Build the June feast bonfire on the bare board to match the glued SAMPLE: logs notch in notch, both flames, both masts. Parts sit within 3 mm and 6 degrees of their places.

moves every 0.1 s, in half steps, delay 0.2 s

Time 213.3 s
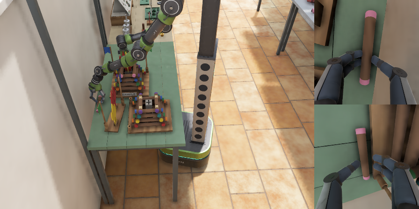C545 R422830697501597474502474403029t500476645i512523646m488523646e504746706 L381839605511595470401510494017t500518644i512483646m488483646e464738612

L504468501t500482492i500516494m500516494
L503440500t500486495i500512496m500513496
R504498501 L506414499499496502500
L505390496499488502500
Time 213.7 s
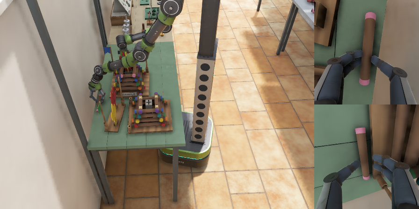C545 R422830697501597474502474403029t500476645i512523646m488523646e504746706 L381836605512595470401510494017t500518644i512483646m488483646e467740611

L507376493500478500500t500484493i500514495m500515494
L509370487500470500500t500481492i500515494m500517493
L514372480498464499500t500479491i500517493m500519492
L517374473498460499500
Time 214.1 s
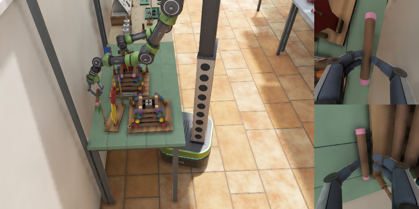C545 R422830697501597474502474403029t500476645i512523646m488523646e504746706 L382817604513595471401509486017t500518644i512483646m488483646e475744610

L524378463500456497500
L532386452500454497500
L542398441498454499500
L551420431498454499500
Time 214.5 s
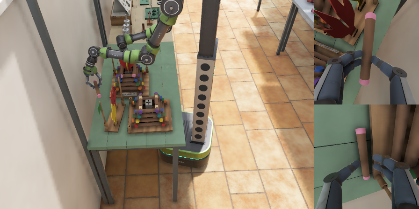C545 R422830697501597474502474403029t500476645i512523646m488523646e504746706 L385796599520595475408510463017t500518644i512484646m488483646e477745609

L563442422498454499500
L571468418498454499500
L578486418498454499500
L580500422500454500500
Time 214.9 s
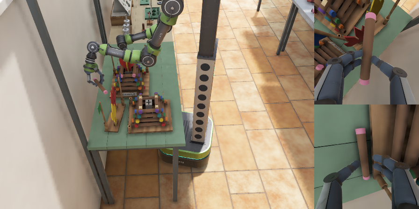C545 R422830697501597474502474403029t500476645i512523646m488523646e504746706 L394782587526595482422510439017t500517644i512484646m488483646e478746606

L585508425500456500500t500482492i500515494m500517493
L589512431498456499500t500484494i500513495m500515494
L594512434498456499500t500486495i500512496m500514495
L600512439498454499500
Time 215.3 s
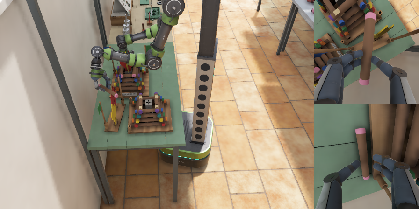C545 R422830696501597474502474403029t500476645i512523646m488523646e504746706 L408783573530595490441510420017t500518644i512484646m488483646e485748601

L605514442500454497500
L611514447500456497500t500485494
L617516453500456500500
L624516460500458500500t500486495
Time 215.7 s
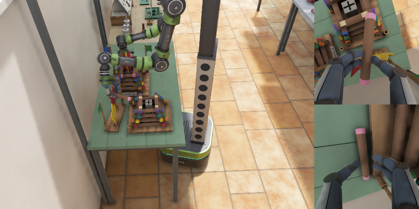C545 R422830696501597474502474403029t500476645i512523646m488523646e504746706 L426785563532595498466510406018t500518645i512484646m488483646e495751599

L626518467498460499500t500484494i500513495m500515494
L628520476498464499500t500482492i500515494m500517493
L625524486498466499500t500479491i500517493m500519492
L614534495498474499500t500482492i500515494m500517493
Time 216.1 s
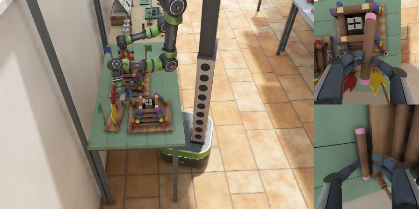C545 R422830696501597474502474403029t500476645i512523646m488523646e504746706 L447789556531595507491510401017t500518645i512484646m488483646e508753601

L596540502500482497500t500481492i500516494m500518493
L564544504t500486495i500512496m500514495
L535538503
L513526502
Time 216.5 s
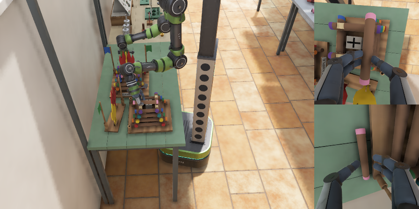C545 R422830697501597474502474403029t500476645i512523646m488523646e504746706 L466795555531595511506510401017t500518644i512484646m488483646e522753607

hold
hold
hold
hold
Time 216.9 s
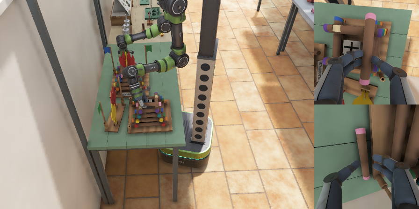C545 R422830697501597474502474403029t500476645i512523646m488523646e504746706 L469799555531594512507510401018t500518645i512484646m488483646e525753609

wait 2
R500510503 L500506503500500497500
R499522504 L500512507499502494500
R498534506 L500518507500502493500
R499542504 L500520507500502493500t500489496i500509497m500510496
R500538503 L501520506t500496499i500503499m500504499
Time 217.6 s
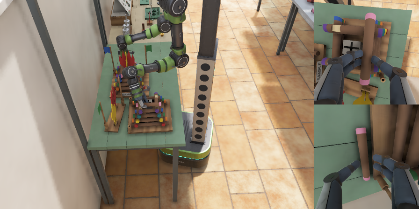C545 R422832697501597474502474403029t500476645i512523646m488523646e502745706 L469801556533594511506509401018t500518645i512484646m488483646e524753609

R502528501t500503500i500496500m500496500 L500518503t500501500i500499500m500499500
R504516501t500504500 Lt500502500i500498500m500498500
R503506500i500496500m500496500 L503504500t500503500i500497500m500497500
R503504500t500503501i500495500m500495500 Lt500503500i500497500m500497500
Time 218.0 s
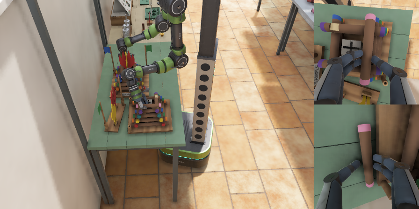C545 R421839697501597474502474403027t500478645i512522646m488522646e499744705 L468804556536593511506509401020t500520645i512482646m488481647e524753608

Rt500500501 Li500497500
Rt500502499i500498499m500498499 Lt500501500i500497500m500498500
Rt500511496i500491497m500491497 Lt500501500m500498500
Rt500519491i500485494m500485494 Li500498500
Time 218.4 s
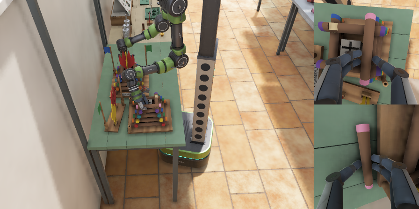C545 R421839697500597475502474403021t500480645i512519647m488518647e499743705 L469805556536593511506509401026t500523645i512480646m488479647e524753608

Rt500521491i500484494m500483494 L502496501t500501500
R504502498i500483493m500483493 L502484501
R502502497 L503468500
R503502495 L507444490500498500500
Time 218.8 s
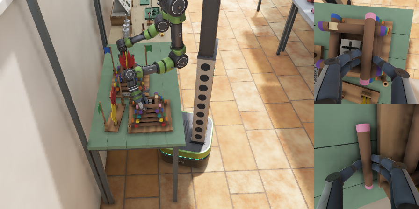C545 R421839697501597474502474403018t500483644i512518646m488518646e499743705 L468805556536593511506509401029t500523645i512477646m488477647e524753608

R502500497 L511424474499494502500
R502498497 L524414449499484504500
R504494498 L536416425497472508500
R504482498 L543426405496462509500
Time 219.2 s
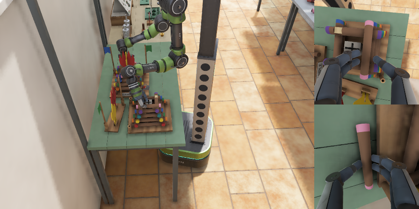C545 R421839697500597474502474403018t500483644i512518646m488518646e499743705 L469794553535593511508509401030t500524645i512477646m488477647e522753608

R503464500 L542434392495456511500
R502436501 L536444383492452511500
R503412500 L530452379490448510500
R501388498 L528458378489444509500
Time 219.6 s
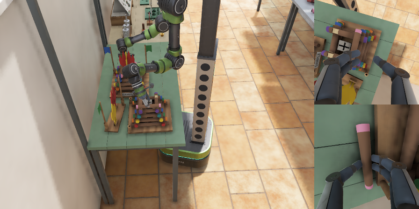C545 R421835697500597474502474403018t500483644i512518646m488518646e502745705 L476782537525595517530509405030t500524645i512477646m488477647e513753601

R504376498 L529462376487442511500
R504368498 L532464376486440510500
R505366496 L535464378484440508500
R503364495 L539464380483440507500
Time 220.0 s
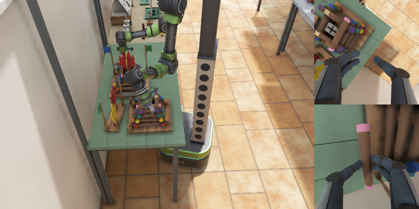C545 R421819696500597474502474403018t500483644i512518646m488518646e506747706 L480775518515597518556506418030t500524645i512477646m488477647e506752590

R505364493499500502500 L543466381483442507500
R507366493500496507500 L547468382484444506500
R509366491498492516500 L551470384483448503500
R511368488500486524500 L555470385484452501500
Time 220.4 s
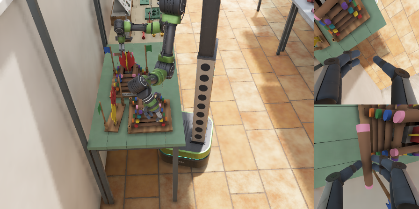C545 R422795695500597474502474403018t500483644i512518646m488518646e507747706 L486770496504599512582504443030t500524645i512477646m488477647e501747572

R513368485501484533500 L556470387486456500500
R517370480505482538500 L557472396487462501500
R519370474505482541500 L553476408490472500500
R522372466507482539500 L544482431494482501500
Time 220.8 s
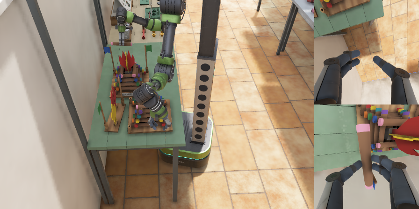C545 R423772693488596474512475404018t500483644i512518646m488518646e509748705 L494765475500600504596501471030t500524645i512477646m488477647e501739555

R526378460508482537500 L531486453
R535394444507484535500 L517492476
R543416430502486531500
R555460416495488521500
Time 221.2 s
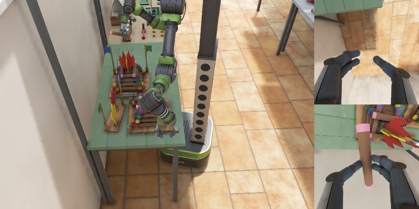C545 R426749687468592476528484405018t500483644i512518646m488518646e513749703 L502761461500600500599500484030t500524645i512477646m488477647e503731544

R562502409487490511500
R565540409483492500500
R563558408479496492500
R559568407478498487500
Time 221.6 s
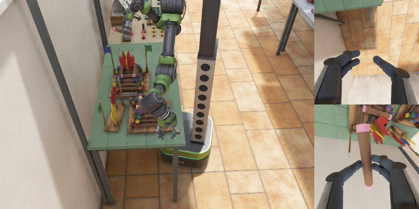C545 R434740673457586472537488408018t500483644i512518646m488518646e519750700 L503761459500600500599500484030t500524645i512477646m488477647e503730543

R554572403477498484500
R549572400480500483500
R543570398481500482500
R540568396484502481500
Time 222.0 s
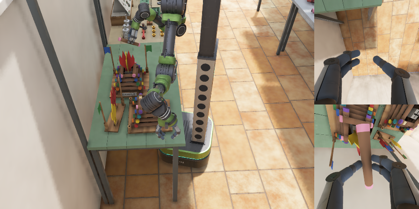C545 R444751656463584461537475411018t500483644i512518646m488518646e527752702 L503761459500600500599500484030t500524645i512477646m488477647e503730543

R538566395485502480500
R536564391488504479500
R534560389491504479500
R534558387494504481500
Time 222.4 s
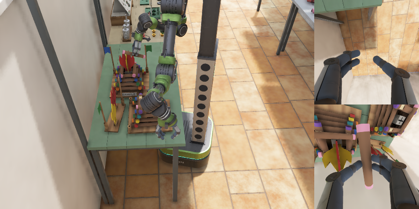C545 R451763637472583453533462413018t500483644i512518646m488518646e528752700 L503761459500600500599500484030t500524645i512477646m488477647e503730543

R534556387497504480500
R537556386499506480500
R538556387502506480500
R544556389507506480500
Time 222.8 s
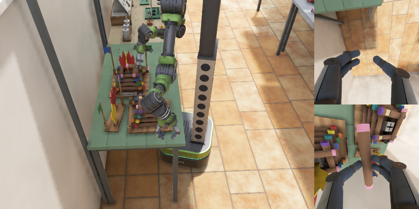C545 R457774617481584450525455414018t500483644i512518646m488518646e524750692 L503761459500600500599500484030t500524645i512477646m488477647e503731543

R548556392511506481500
R550556398517508480500
R548556409522510479500
R541552429524508480500
